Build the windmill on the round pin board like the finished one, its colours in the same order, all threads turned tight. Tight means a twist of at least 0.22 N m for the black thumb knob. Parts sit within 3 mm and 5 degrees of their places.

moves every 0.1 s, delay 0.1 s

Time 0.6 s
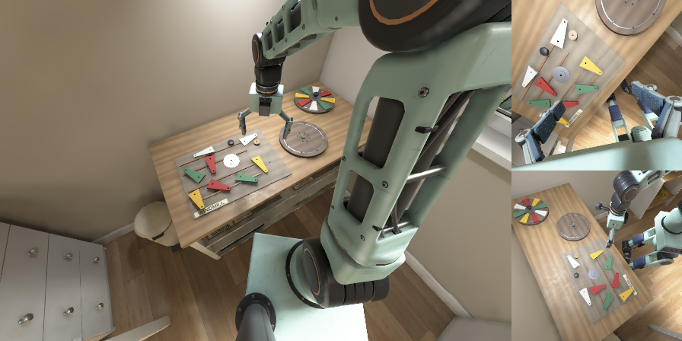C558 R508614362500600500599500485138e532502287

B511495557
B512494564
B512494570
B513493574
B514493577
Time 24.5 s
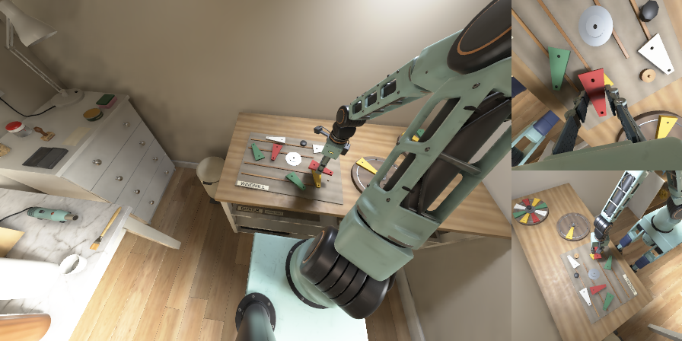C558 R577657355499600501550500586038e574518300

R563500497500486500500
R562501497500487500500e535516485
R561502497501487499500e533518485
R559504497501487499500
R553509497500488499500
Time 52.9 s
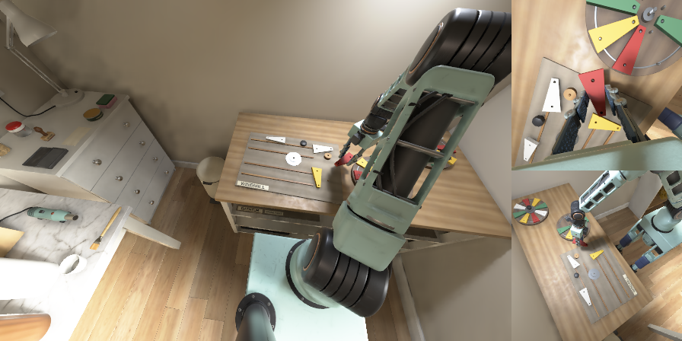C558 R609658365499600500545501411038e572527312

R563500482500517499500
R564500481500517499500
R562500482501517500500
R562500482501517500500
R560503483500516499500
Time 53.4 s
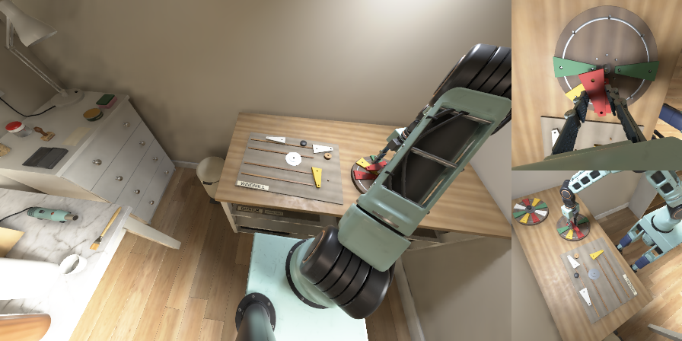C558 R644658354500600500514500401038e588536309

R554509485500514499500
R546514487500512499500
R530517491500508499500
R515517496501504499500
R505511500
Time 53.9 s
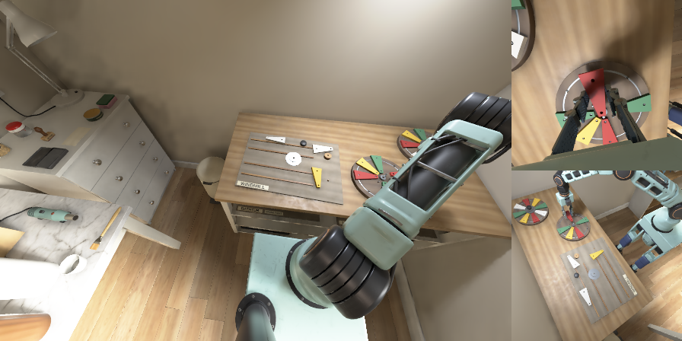C558 R670663346499600500490500401038e602553306

hold
hold
hold
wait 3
R500501499
R500504498499500500500
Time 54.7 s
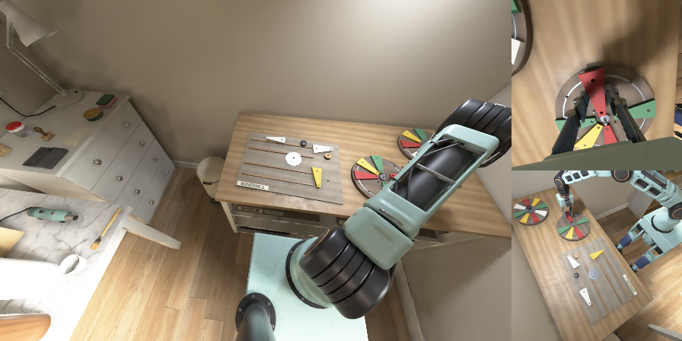C558 R671666346500600501489501401038e603555306

R500506498
R500506500
R500505500
R500505500
R500505500
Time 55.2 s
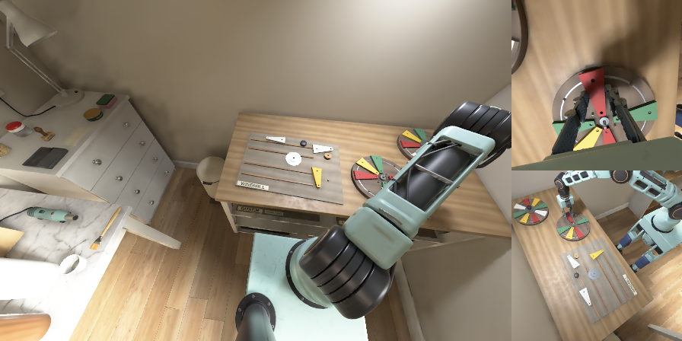C558 R671668346500600500489500401038e603557307

R500505500
R500504500
R500503500
hold
hold
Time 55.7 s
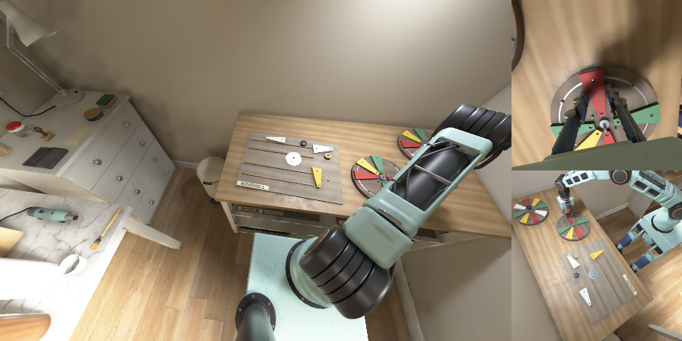C558 R671671346500600500489500401038e604558307

R500501500500500500510
R500500500500500501509
hold
hold
hold
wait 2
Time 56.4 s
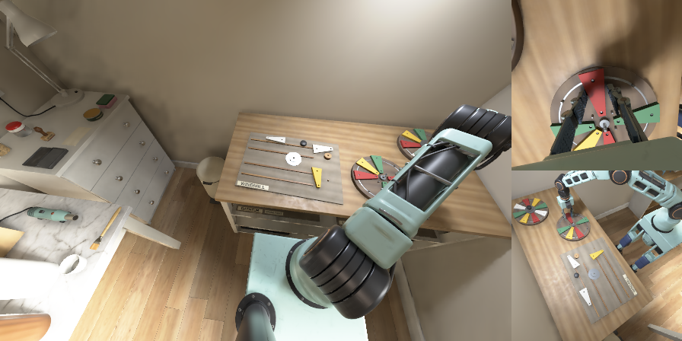C558 R671671346499600500489500401048e604559307

R500488500
R497476502499500500503
R482470508
R464473516499500500500
R450482524498501500500
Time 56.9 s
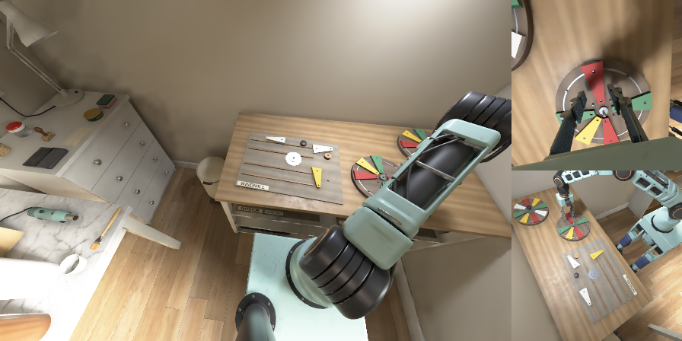C558 R666661348499600499489499401051e600552307

R443493527497501500500
R439500529497501501500e468483516
R439500528497501501500
R439500528498501501500
R439500528498501501500
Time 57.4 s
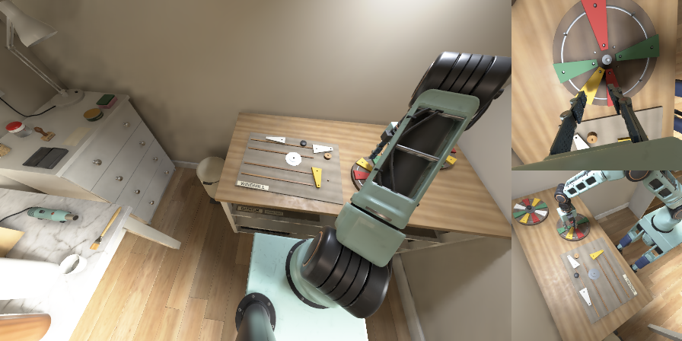C558 R634658363499600495487495401051e583540315

R439500528497501501500
R438500528497501501500
R440500528498501501500
R439500529498501501500
R440500529497501501500
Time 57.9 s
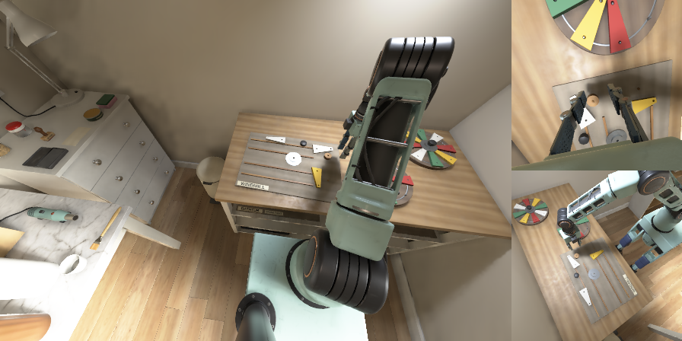C558 R601658379498600491485491402051e564537324

R439500529
R439500528498501501500
R439500528498501501500
R440501528498501500500
R440500528498501500500
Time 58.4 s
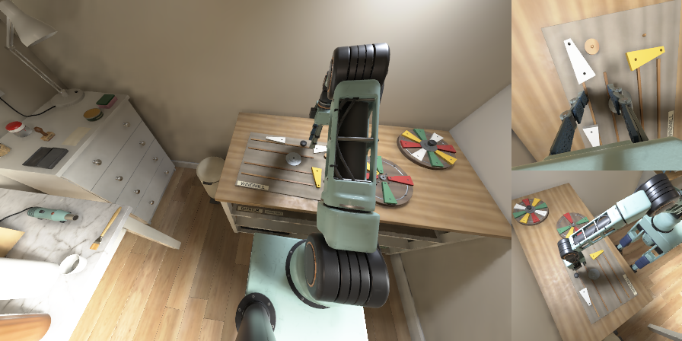C558 R568658395497599486483486402051e548542331

R439500528498500501500
R442501528498500501500
R446504526498501501500
R453508522
R467511516499501501500
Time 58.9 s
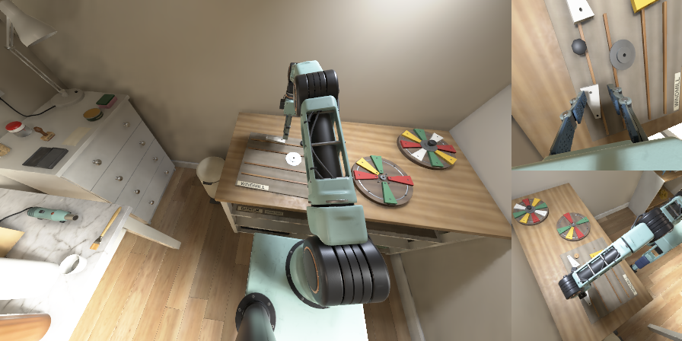C558 R537659409497598482482481403051e534558339

R481512509
R493508504
hold
hold
hold
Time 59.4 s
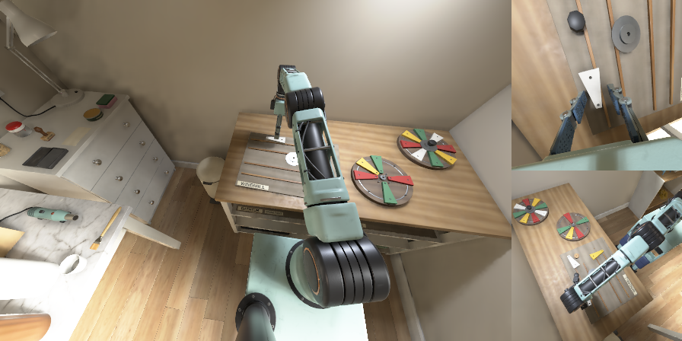C558 R530663413496598481482481404051e531570341

hold
hold
R500508502500500499500
R499515503500501499500
R499518501
R500515500
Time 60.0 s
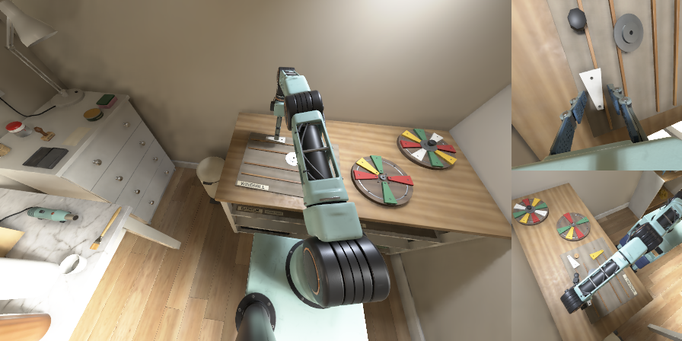C558 R530666414497598481481481404051e531573342

R500512499501500500500
R499511499
R499506499
hold
hold
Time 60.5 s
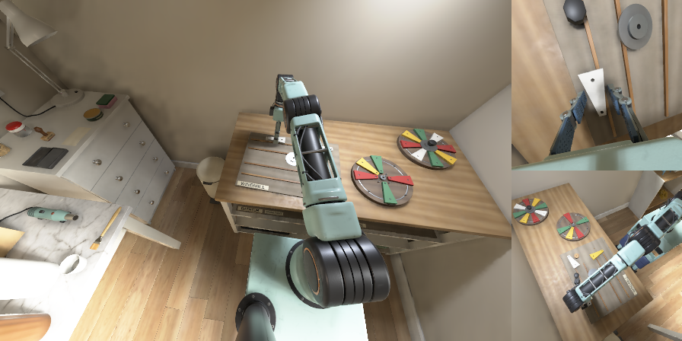C558 R530672413497598482480481404051e530576342

hold
R500500500500500500481
hold
hold
hold
hold
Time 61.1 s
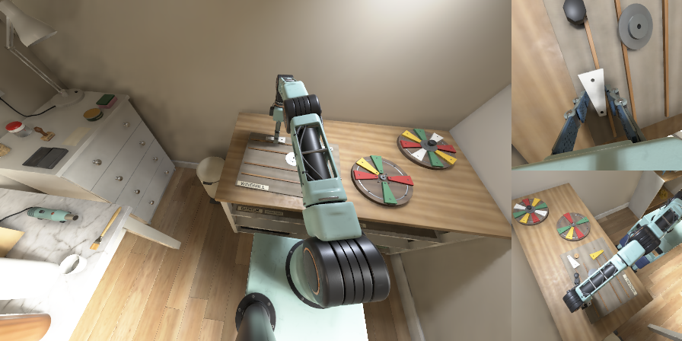C558 R530672413497598482481481404039e530575342

hold
R500500500500500500492
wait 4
R500489500
R503477499
R515468494501498500500
R531469488501495501500
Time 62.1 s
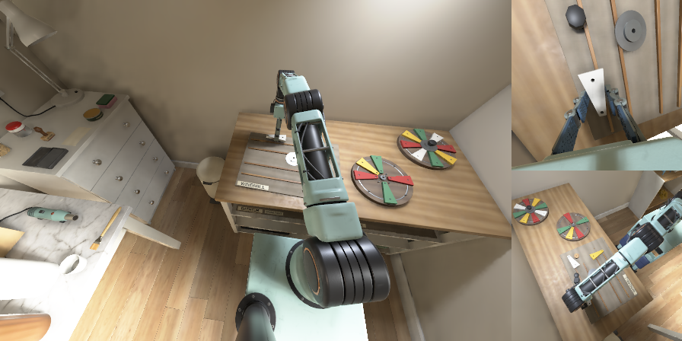C558 R531666413497598482481482404038e530572342

R547478483501492501500
R557490479502490501500
R561498477502489501500
R561499477502489501500
R560500478502490501500
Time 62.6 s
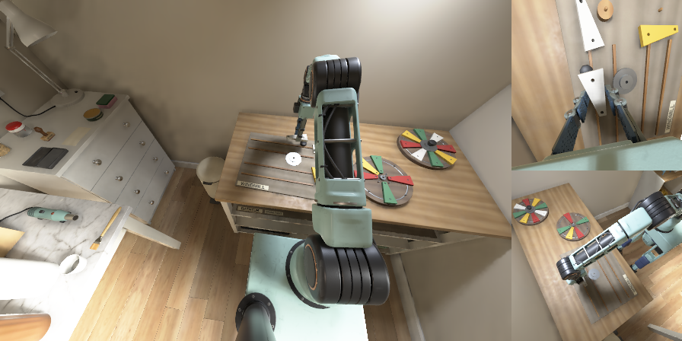C558 R558658402497599486498486401038e541550336

R560500478502490500500
R561500477503489500500
R560500477503489500500
R561499477502489500500
R561500477502489500500
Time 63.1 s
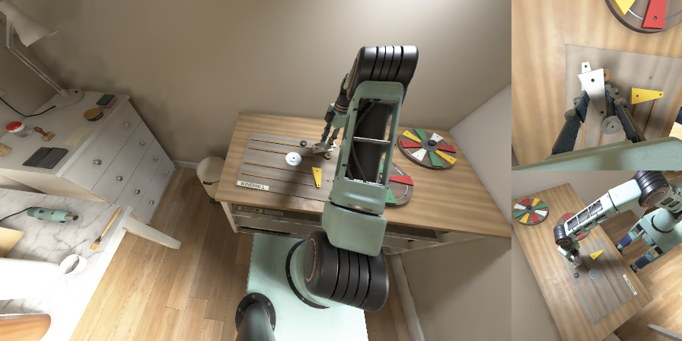C558 R591658390498600490518491402038e558542329

R562500478502489500500
R561500478502489500500
R560500478502489500500
R560500477503490500500
R561500477503490500500
